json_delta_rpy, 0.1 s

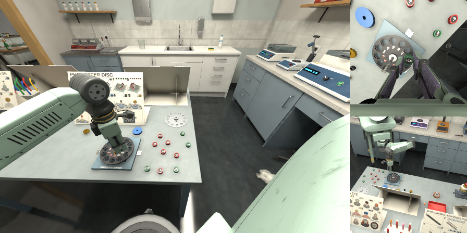R 582 -25 105, 0 -1 -100, -100 0 0, 22. Base. Head -34 40. Camera 226 -48 492, 63 -43 -64, -56 -83 0

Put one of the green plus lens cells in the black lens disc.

{"arm": {"position": {"x": -0.6, "y": 4.9, "z": -6.0}, "rotation": {"roll": 0.1, "pitch": 0.3, "yaw": -1.1}, "grip": 0.00}}
